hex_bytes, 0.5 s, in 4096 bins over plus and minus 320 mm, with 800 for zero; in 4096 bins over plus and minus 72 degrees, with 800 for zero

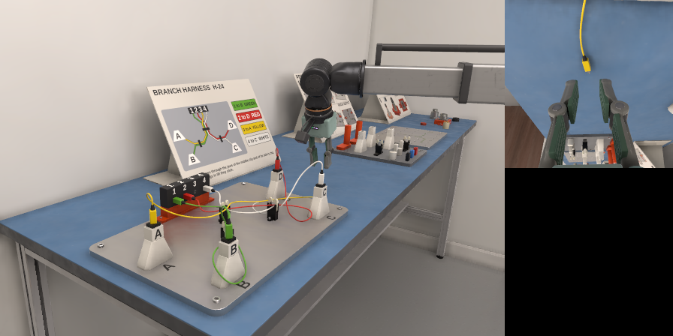R 184 288 1021, 15 95 29, -86 -2 52, 25. Base. Camera 383, 1 29 96, 100 -2 0

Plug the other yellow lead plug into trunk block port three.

81B7E596A7E279F785BD7800800800
